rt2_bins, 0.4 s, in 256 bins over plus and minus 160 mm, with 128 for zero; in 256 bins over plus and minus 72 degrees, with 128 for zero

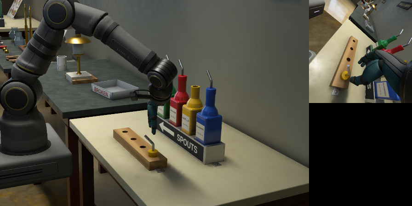R 413 -131 122, 0 0 -100, 35 94 0, 44, tips 13 11 104, 17 68 105, 4 67 106. Base. Camera -135 -1266 576, 42 86 -29, 90 -43 2

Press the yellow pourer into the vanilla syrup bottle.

0 128 128 96 128 128 128 116 128 128 128 128 128 128 128 128 128 128 128 128
